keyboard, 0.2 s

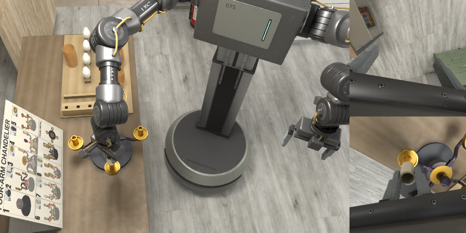R -154 1156 543, 0 100 0, -80 0 61, 27. L 448 925 479, 0 100 0, 94 0 -34, 110. Base. Camera 1369, 5 85 53, 100 -6 0

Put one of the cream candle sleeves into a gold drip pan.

R> f4 x6
